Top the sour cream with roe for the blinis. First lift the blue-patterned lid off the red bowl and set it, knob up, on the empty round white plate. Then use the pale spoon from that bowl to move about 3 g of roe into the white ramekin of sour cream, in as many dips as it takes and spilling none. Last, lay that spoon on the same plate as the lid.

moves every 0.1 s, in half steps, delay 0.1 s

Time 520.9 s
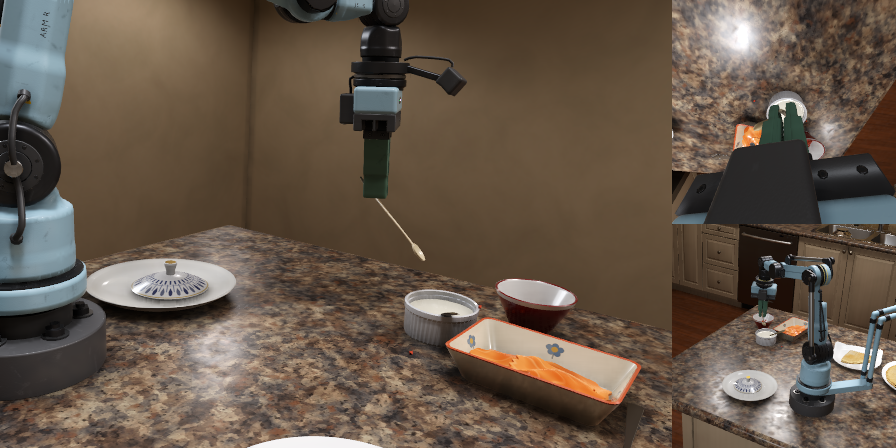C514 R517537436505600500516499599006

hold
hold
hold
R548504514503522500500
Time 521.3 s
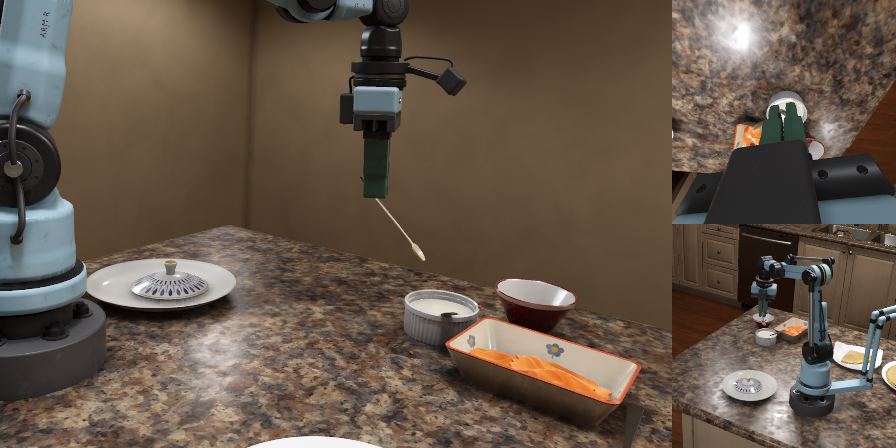C514 R517537436505600500516499599006

R596508527506546500500
R615508529506554500500
R616508527504552499500
R612510526504550499500
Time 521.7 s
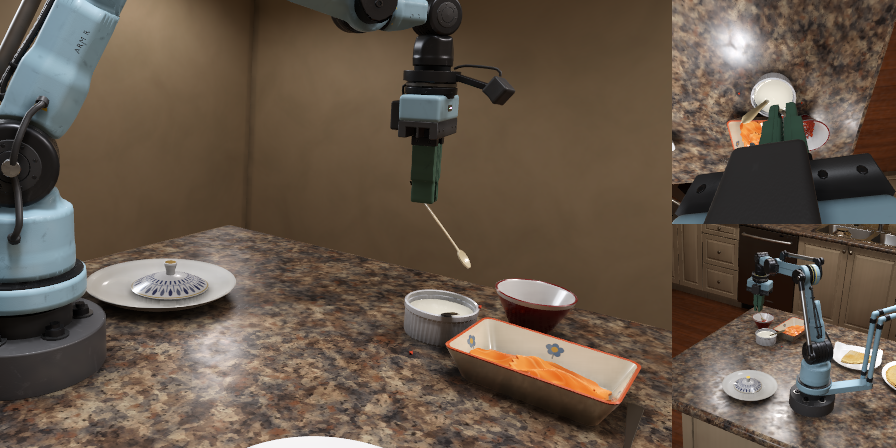C514 R536538441505600502545496589006

R603512523504548499500
R584522518507544501500
R558536512510538504500
R538544507513532507500
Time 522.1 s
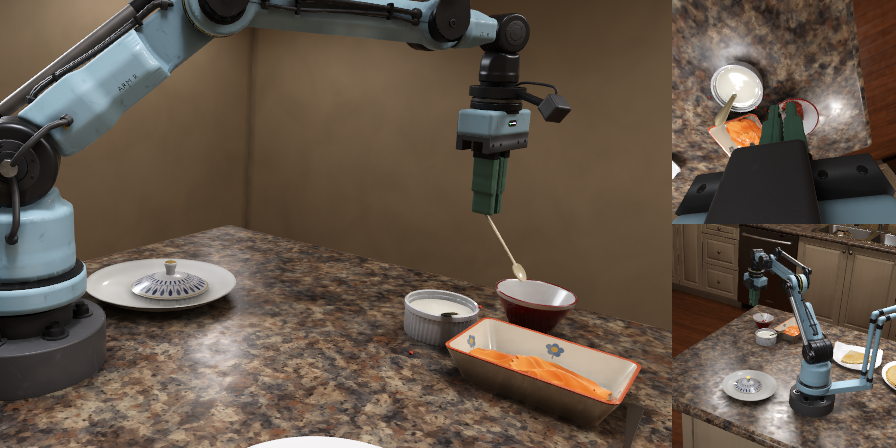C514 R556542445504600504572494569006

R527548504513528510500
R516544501510520507500
R507536499
R503526497497502497500
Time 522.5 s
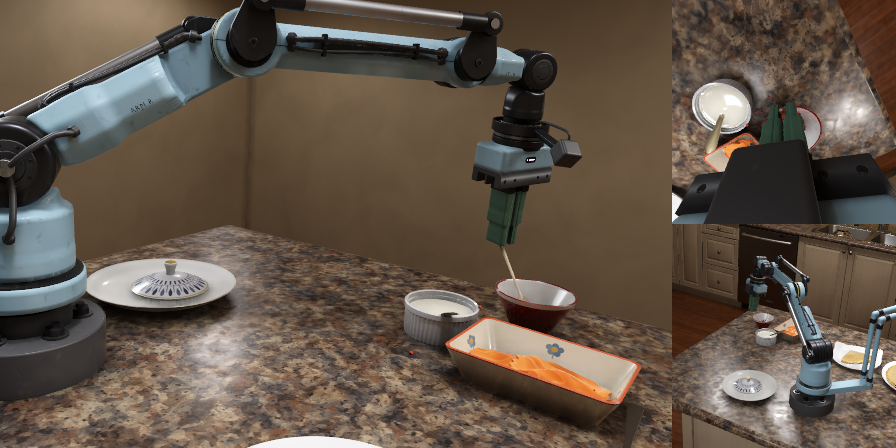C514 R561552446501599511584493554006

R503520497487500493500
R501518499479500487500
R501516499476502485500
R501516499476502485500
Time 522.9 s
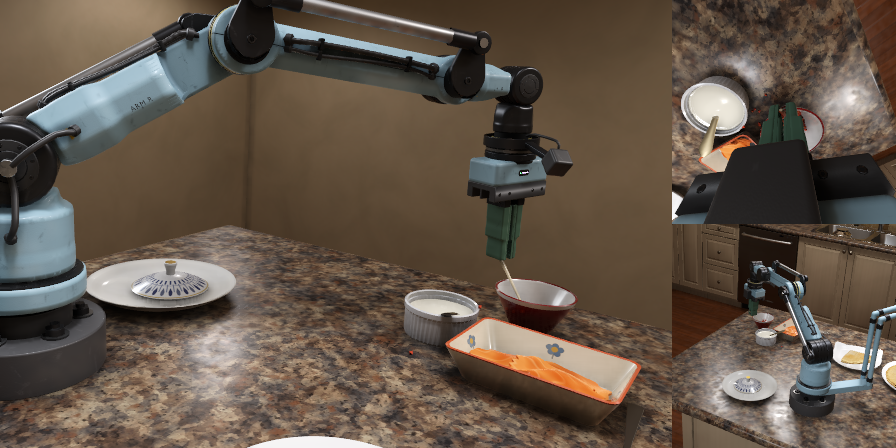C514 R561556445507600500584494554006

R501516499476502485500
R500514500474502483500
R500508503470502482500
R500504503469502480500
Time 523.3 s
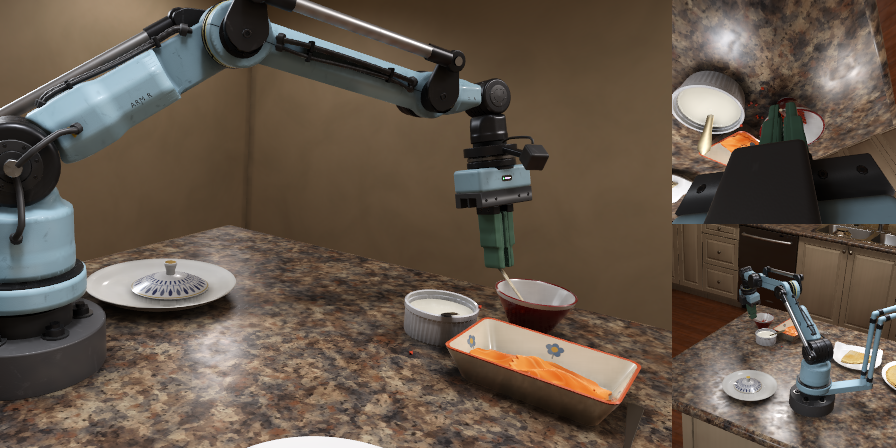C514 R562560445519596481584494554006

R500506503469500480500
R500506503469500483500
R501506504469502483500
R500506506469502483500
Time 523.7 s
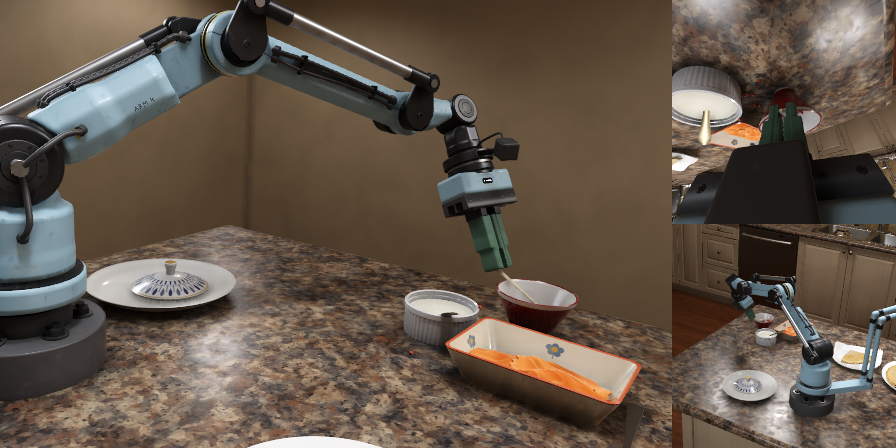C514 R562561446532586459583495555006

R496504507467502485500
R493502510467500485500
R493500513467500485500
R494500511477500489500
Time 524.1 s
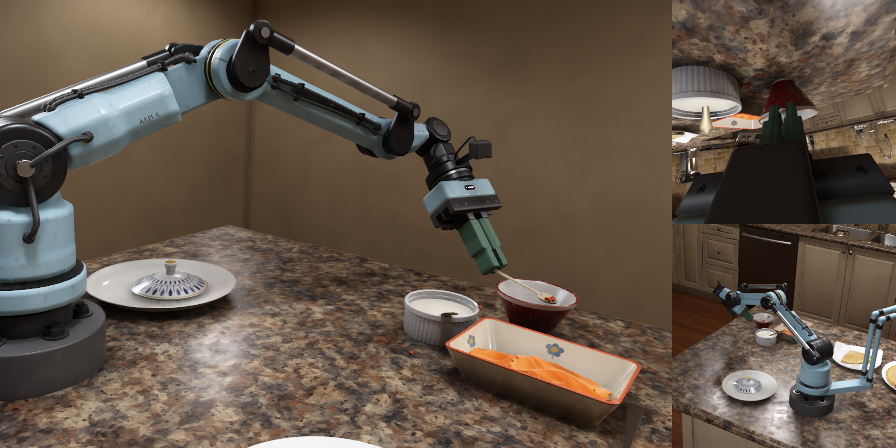C514 R561561448541569440583499555006

R497500506490500496500
hold
hold
hold
